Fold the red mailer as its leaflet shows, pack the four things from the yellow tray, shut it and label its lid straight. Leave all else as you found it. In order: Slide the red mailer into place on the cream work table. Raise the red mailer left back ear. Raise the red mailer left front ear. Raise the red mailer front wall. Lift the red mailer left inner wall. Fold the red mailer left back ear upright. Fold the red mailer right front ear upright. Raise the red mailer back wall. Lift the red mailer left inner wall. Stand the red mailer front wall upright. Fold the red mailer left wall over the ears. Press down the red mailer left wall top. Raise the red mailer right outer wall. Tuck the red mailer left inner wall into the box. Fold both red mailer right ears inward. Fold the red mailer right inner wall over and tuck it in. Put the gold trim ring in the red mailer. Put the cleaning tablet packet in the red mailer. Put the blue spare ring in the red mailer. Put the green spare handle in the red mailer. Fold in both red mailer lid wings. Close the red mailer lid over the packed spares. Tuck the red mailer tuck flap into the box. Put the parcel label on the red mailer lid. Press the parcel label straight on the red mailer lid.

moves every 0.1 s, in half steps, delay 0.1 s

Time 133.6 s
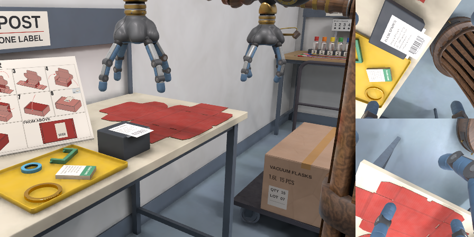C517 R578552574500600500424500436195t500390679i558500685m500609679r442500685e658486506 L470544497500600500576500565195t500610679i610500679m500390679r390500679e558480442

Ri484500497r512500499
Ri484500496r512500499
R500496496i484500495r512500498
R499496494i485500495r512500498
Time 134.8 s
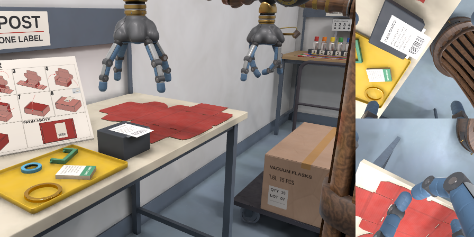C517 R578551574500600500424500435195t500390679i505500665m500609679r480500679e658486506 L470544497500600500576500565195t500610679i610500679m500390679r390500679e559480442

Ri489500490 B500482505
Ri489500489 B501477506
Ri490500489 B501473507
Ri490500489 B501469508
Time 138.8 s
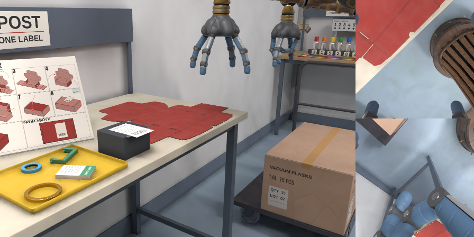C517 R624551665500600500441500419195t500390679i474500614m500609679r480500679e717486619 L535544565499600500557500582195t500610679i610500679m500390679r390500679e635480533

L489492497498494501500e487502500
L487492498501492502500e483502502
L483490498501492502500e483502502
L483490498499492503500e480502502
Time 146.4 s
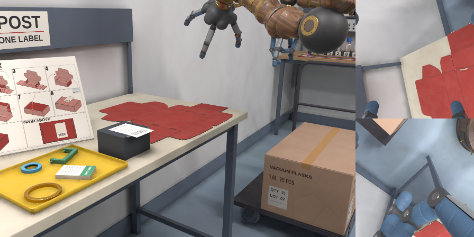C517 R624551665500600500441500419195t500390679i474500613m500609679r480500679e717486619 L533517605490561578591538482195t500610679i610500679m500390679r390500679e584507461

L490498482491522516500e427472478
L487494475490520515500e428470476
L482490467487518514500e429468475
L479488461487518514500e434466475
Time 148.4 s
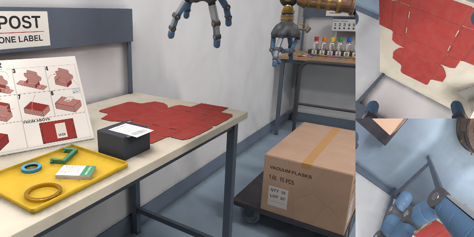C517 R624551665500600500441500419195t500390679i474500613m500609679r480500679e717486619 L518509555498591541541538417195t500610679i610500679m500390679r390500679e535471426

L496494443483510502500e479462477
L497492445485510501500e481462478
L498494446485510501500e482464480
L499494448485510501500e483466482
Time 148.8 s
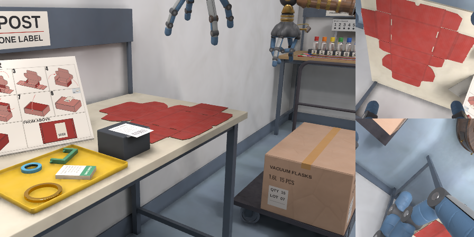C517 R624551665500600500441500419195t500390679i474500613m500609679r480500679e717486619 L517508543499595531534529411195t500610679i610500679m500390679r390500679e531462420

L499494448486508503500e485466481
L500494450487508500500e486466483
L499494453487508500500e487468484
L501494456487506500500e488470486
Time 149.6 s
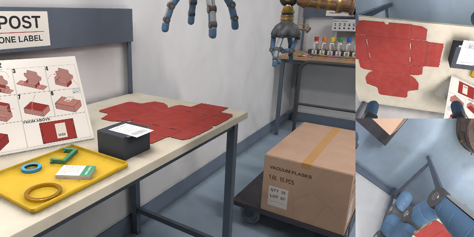C517 R624551665500600500441500419195t500390679i474500613m500609679r480500679e717486619 L516507522499599512523512403195t500610679i610500679m500390679r390500679e527449411

L502494467491504500500e493478492
L503494469490504499500e493480495
L503494471493504499500e494482494
L502494474493502499500e495484491
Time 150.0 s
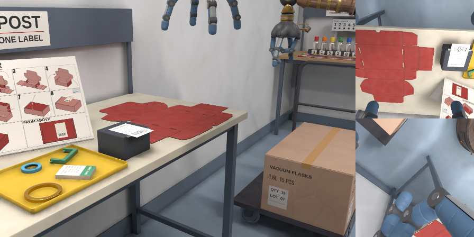C517 R624551665500600500441500419195t500390679i474500613m500609679r480500679e717486619 L516505515500600506519506402195t500610679i610500679m500390679r390500679e526445408

L503496476493502499500e495486496
L503496480e496488497
L503496485496502500500
L502496487496502500500
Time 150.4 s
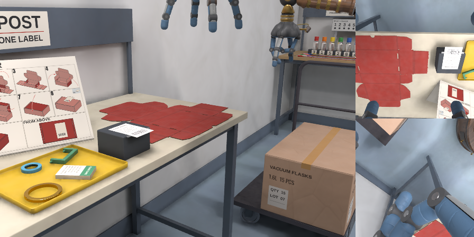C517 R624551665500600500441500419195t500390679i474500613m500609679r480500679e717486619 L516505511500600502518502402195t500610679i610500679m500390679r390500679e526441405

L501496490497502499500
L502498492
L503498494
L503498496
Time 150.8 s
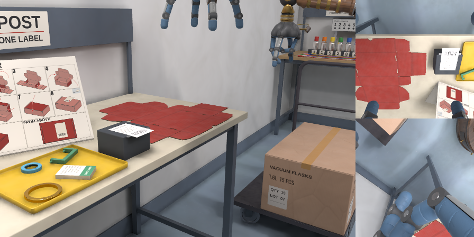C517 R624551665500600500441500419195t500390679i474500613m500609679r480500679e717486619 L516504509500600500517500401195t500610679i610500679m500390679r390500679e525440405

hold
hold
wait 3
L505498497
hold
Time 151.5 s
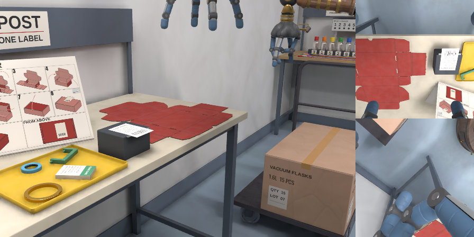C517 R624551665500600500441500419195t500390679i474500613m500609679r480500679e717486619 L516504509500600500517500401195t500610679i610500679m500390679r390500679e525440404

hold
hold
Rt500486494m500512494r509500498
Rt500484493r514500492
Rt500486493m500512494r514500492
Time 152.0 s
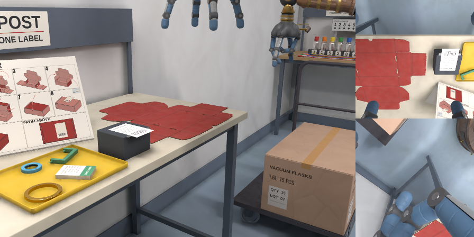C517 R624551665500600500441500419195t500387678i474500613m500611678r482500679e717486619 L517504508500600500517500401195t500610679i610500679m500390679r390500679e526440404

Rt500492496m500508496r514500492
Rr513500491
Rr513500490
Rr512500490
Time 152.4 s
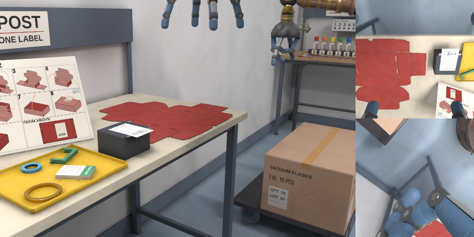C517 R624551665500600500441500419195t500371670i474500613m500624672r500500669e717486619 L517504508500600500517500401195t500610679i610500679m500390679r390500679e526440404

Rr512500489
Rr510500490
Rr508500491
Rr506500492
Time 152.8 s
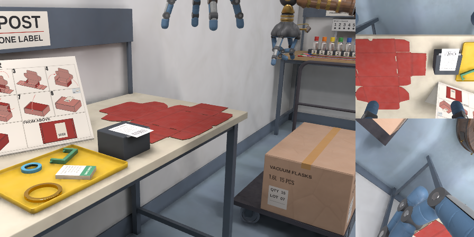C517 R624551665500600500441500419195t500371670i475500613m500625671r513500657e717486619 L517504508500600500517500401195t500610679i610500679m500390679r390500679e526440404

Rr505500493
Rr505500493
Rr504500493
R503500501r504500493
Rr504500493
Rr504500493
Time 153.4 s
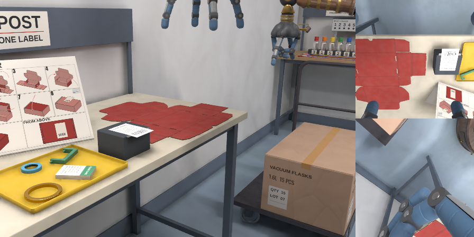C517 R624551665500600500441500419195t500371670i475500612m500625671r516500649e717486619 L517504508500600500517500401195t500610679i610500679m500390679r390500679e526440404

hold
hold
R463496479500502500500 L480518527501500490500t500494500i494500500m500506500r506500500
R426494460500504500500 L460536556502498478500t500489500i489500500m500511500r511500500
R408496452 L450546568504496473500t500489500i488500500m500512500r512500500
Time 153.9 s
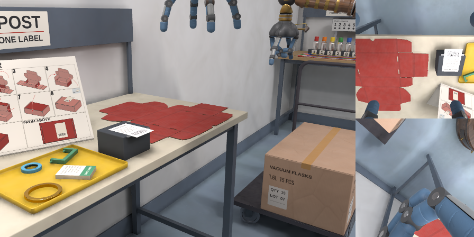C517 R619551662500600500440500420195t500371670i475500612m500625671r517500647e715487619 L514507512505600501517500401192t500606679i606500679m500394679r394500679e525441406

R406498453500504500500 L449548569505496475500t500491500i489500500m500511500r511500500
R410496451 L452546567507496476500t500494500i489500500m500511500r511500500e478522578
R414492451501504502500 L457542564507496476500t500495500i489500500m500511500r511500500e480518581
R417492452501504502500 L459542563505494477500t500495500i489500500m500511500r511500500e482518589
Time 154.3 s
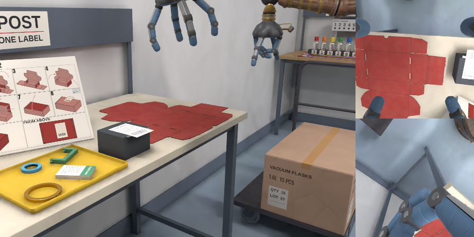C517 R598550653501600499438500421195t500371670i475500612m500625671r517500647e699489622 L503517528526596504520499402165t500594679i591500679m500409679r409500679e519447424

R417494452501504502500 L457544564505494477500t500493500i489500500m500511500r511500500e483516598
R416496455 L456542562505496477500t500492500i489500500m500511500r511500500
R418494458501502502500 L456542562505496479500t500491500i488500500m500511500r511500500
R427494462501504502500 L463538557504496482500t500491500i488500500m500512500r512500500
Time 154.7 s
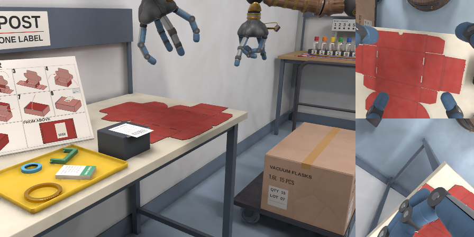C517 R579549643501600500436500423195t500371670i475500612m500625671r517500647e683488624 L494527542545589508523497403143t500585679i578500679m500422679r422500679e516450444

R438496465 L467532548505496484500t500491500i488500500m500512500r512500500
R443494467499502503500 L473528542504496486500t500491500i488500500m500512500r512500500
R434494463499504503500 L485516526502498492500t500491500i488500500m500512500r512500500
R422494458 L496504509t500490500i488500500m500512500r512500500
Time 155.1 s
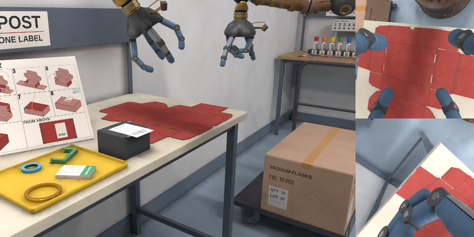C517 R564549636501600500434500425195t500371670i475500612m500625671r517500647e670486625 L487534553556582511525496403118t500574679i563500679m500436679r436500679e516451466

R414494451501502502500e411470503 Lt500488500i488500500m500512500r512500500
R411492450501504502500 Lt500488500i494500500m500506500r506500500
R412494452501504502500 L503498496t500488500i495500500m500505500r505500500
R413494454499504503500 Lt500495499i497500499m500503499r503500499
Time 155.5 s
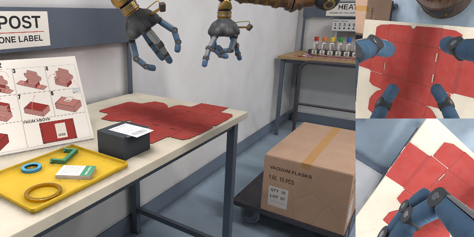C517 R545548626501600500432501427195t500371670i475500612m500625671r517500647e652481625 L487534553556582511525497403092t500560679i552500679m500448679r448500679e516450469

R414494455499504503500 Lt500491498i485500496m500515496r515500496
R413494456501504502500 Lt500496500i499500500m500501500r501500500
R414492455501504502500 Lt500496501i503500501
R416492455
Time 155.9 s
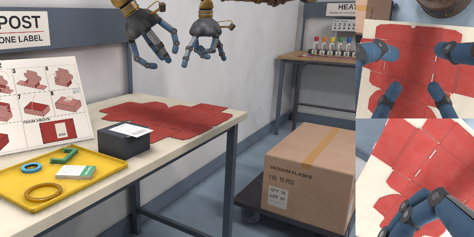C517 R525547616501600500430501429195t500371670i475500612m500625671r517500647e632474620 L487534553556582511525497403076t500551678i545500678m500455678r455500678e516451469

R444494469500502504500 Lt500499500
Li501500500
hold
R507498505
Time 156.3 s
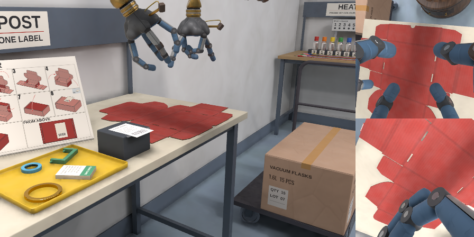C517 R514546610500600500429500430195t500371670i475500612m500625671r517500647e619468614 L486534553556582511525497403079t500550679i550500679m500451679r451500679e516451469

hold
R503498501
hold
R504498503
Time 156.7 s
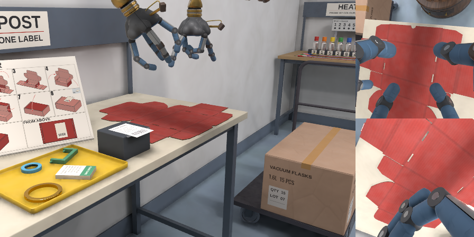C517 R515546611500600500429499430195t500371670i475500612m500625671r517500647e620468615 L487534553556582511525497403079t500550679i550500679m500451679r451500679e516451469

hold
hold
hold
R503500501 L504498500
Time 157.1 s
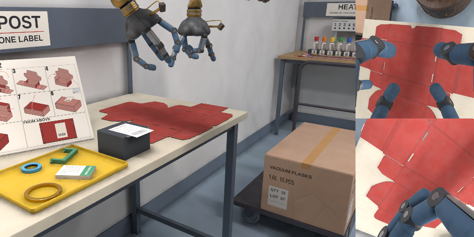C517 R515546611500600500429500430195t500371670i475500612m500625671r517500647e620468615 L487534553556582511525497403079t500550679i550500679m500451679r451500679e516451469

R503508501e487496500 L504508500e499502514
R504520500e488510502 L504520500e499516514
R504534500e490528499 L503534501e500532516
R503544501e490536494 L503542501e501540518
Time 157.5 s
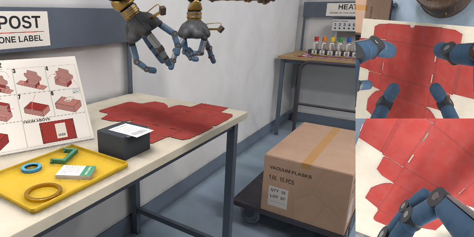C517 R515550611500600500429500430195t500371670i475500612m500625671r517500647e620470615 L487538553556582512525497403079t500550679i550500679m500451679r451500679e515452469

R503552501e488540491 L504552500e503544521
R504546500e489538492 L504546500e503542519
R504540500e491536496 L504540500e501540515
R505538502e489536497 L504538498e501540515
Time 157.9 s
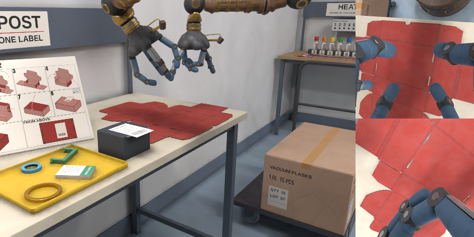C517 R515561611500600500429500430195t500371670i475500612m500625671r517500647e620480615 L487549553556582511525497403079t500550679i550500679m500451679r451500679e516462470

R504540500e490536494 L504540498e501540515
R504538500e488534495 L504538500e500538516
R503538501e489534497 L504538500e500536516
R503538501e489534497 L504538500e500538516
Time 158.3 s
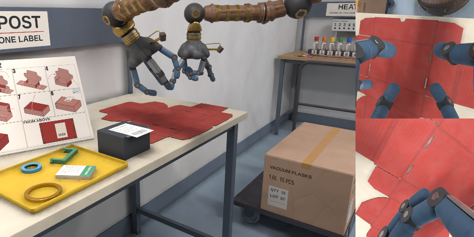C517 R515570611500600500429500430195t500371670i475500612m500625671r517500647e620489615 L487558553556582512525497403079t500550679i550500679m500451679r451500679e516471470

R504538500e490536494 L503538501e501540515
R504538500e491536496 L503536501e501538515
R504538500e489534497 L504538500e500538513
R503532501e489534497 L504532500e500536512
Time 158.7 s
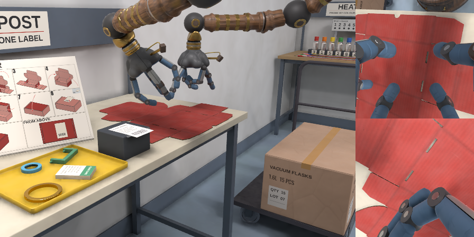C517 R515579611500600500429500430195t500371670i475500612m500625671r517500647e620498615 L487567553556582512525497403079t500550679i550500679m500451679r451500679e516480470

R503522501e490530499 L504522500e498530508
Le500514512
R504500500
hold
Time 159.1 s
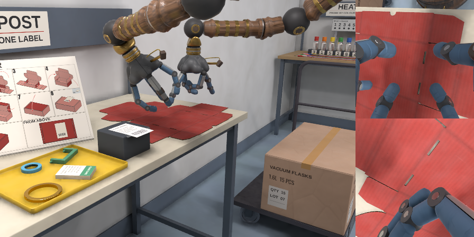C517 R515583611500600500429499430195t500371670i475500612m500625671r517500647e620505616 L487571553556582512525497403079t500550679i550500679m500451679r451500679e515487469

L504500500
hold
Rt500510505
Rt500514506
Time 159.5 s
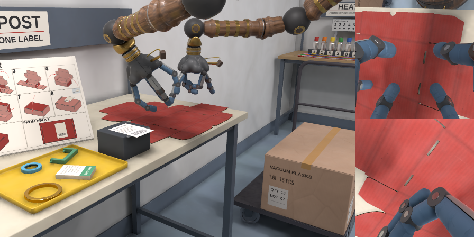C517 R515583611500600500429499430195t500371670i475500612m500625671r517500647e620504615 L487571553556582511525497403079t500550679i550500679m500451679r451500679e515487469

Rt500521509
Rt500520507
Rt500519505
Rt500515503
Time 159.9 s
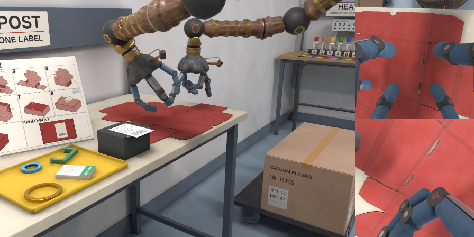C517 R515583611500600500429499430195t500396681i475500612m500625671r517500647e620504615 L487571553556582511525497403079t500550679i550500679m500451679r451500679e515487469

Rt500513501
Rt500512500
Rt500511499
Rt500511499
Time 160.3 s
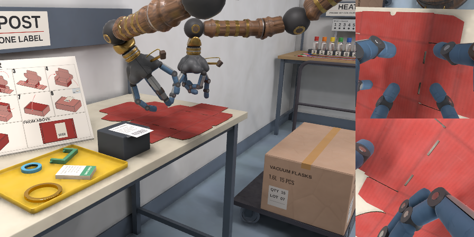C517 R515583611500600500429499430192t500414682i475500612m500625671r517500647e620504615 L487571553556582511525497403079t500550679i550500679m500451679r451500679e515487469

Rt500511498
Rt500511497
Rt500508498
R504502500502500499500 Lt500498500i498500500m500502500r502500500
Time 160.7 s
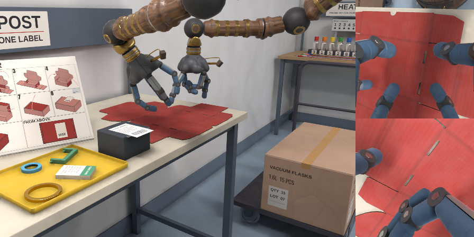C517 R515583611500600500429500430177t500428679i475500612m500625671r517500647e620504615 L487571553556582511525497403079t500550679i550500679m500451679r451500679e515487469

R507524496504506495500 L504500500t500492500i492500500m500508500r508500500
R507550492509510491500 L504504500t500488500i488500500m500512500r512500500
R507554492508508493500 L504506500t500488500i488500500m500512500r512500500
R505540497504504498500 L502504499t500488500i488500500m500512500r512500500
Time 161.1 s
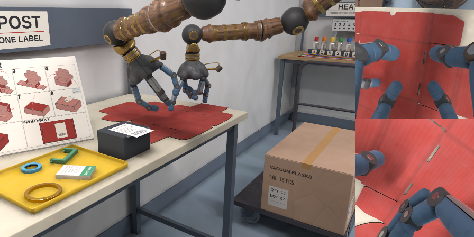C517 R516591610505600504426506433175t500430679i475500612m500625671r517500647e617505612 L487572553556582511525497403062t500541679i541500679m500459679r459500679e516487469

R505526502 L504504500t500488500i488500500m500513500r512500500
R505518502 L505504502t500492500m500508500r508500500
R502516499 L504504500501500502500t500493497i490500496m500510496r510500496
R504518498 L504504498t500498500i498500500m500502500r502500500
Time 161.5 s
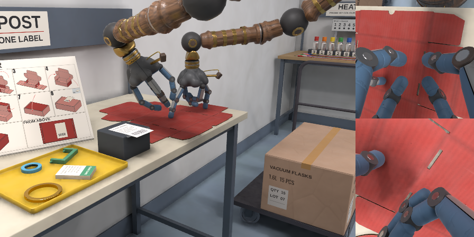C517 R516596610505600504425506434176t500430679i475500612m500626671r517500647e616506609 L487573553556582511525497403036t500528679i529500679m500472679r471500679e516488470

R514516497m499499500 L504506498t500497499i495500498m500505498r505500498
R525514496m499499499 L503508501t500489495i483500492m500517492r517500492
R546514493m499498500 L504506503t500500501i500500501m500500501r500500501
R570514491t500497501m502495502 L504504503t500499499i498500499m500502499r502500499
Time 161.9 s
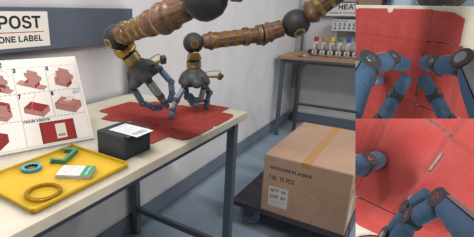C517 R518597610504600505425506434176t500432678i475500612m498628669r517500647e617507610 L487575553556582512525497403017t500520675i517500674m500483674r483500674e516488470

R588512491t500495501m504492505e576546522 L505504502t500492497i490500495m500510495r510500495
R599512489t500493502m507491506 L505504502t500502502i504500503m500495503r496500503
R602514488497502499500t500495501m508493505 L504504500r493500504
R600514487t500503499m501497502 L503504501500498500500
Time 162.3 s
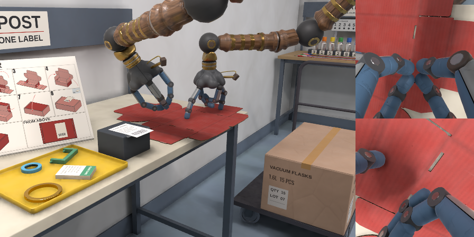C517 R535597608504600505425506435177t500430679i475500612m500627670r517500647e634517614 L487577553556582512525497403017t500519677i517500675m500483675r483500675e517489471

R591514487t500503499m498495503 L503504501t500503501
R580514488m496492504 L503504501
R561512492m497488506e545520496 L502504499i501500500
R540512494m500485508 L503504501
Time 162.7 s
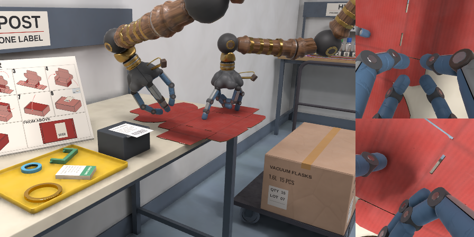C517 R552597606504600505424506435175t500434677i475500612m497629669r517500647e652526613 L487578554556582512525497403029t500525679i524500679m500475679r476500678e517489472

R523512497m503485508 L503502501
hold
hold
hold
hold
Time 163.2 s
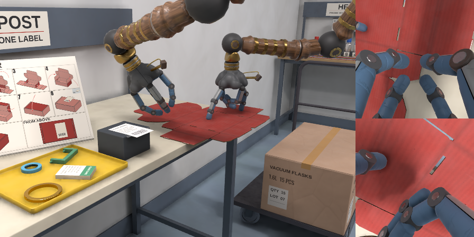C517 R555597605504600504424506435174t500434677i475500612m497627670r517500647e657528613 L487579554556582512526497403030t500525679i525500679m500475679r476500678e517490473

hold
hold
L505496502
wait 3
R510514497 L503498501
hold
R510516497
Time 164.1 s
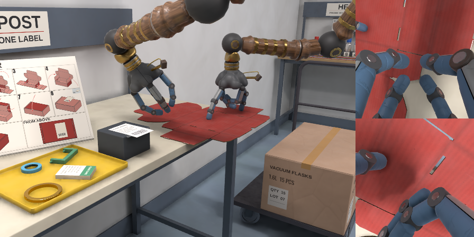C517 R555597605504600504424506435174t500434677i475500612m497627670r517500647e657528613 L487579554556582512526497403030t500525679i525500679m500475679r476500678e517490472

hold
R510518497
hold
Rm504497501
Rm506495502
Rm509492503
R507516496499500498500m510488506 L501512502
R507516496501500497500m510487506 L495544503501502502500
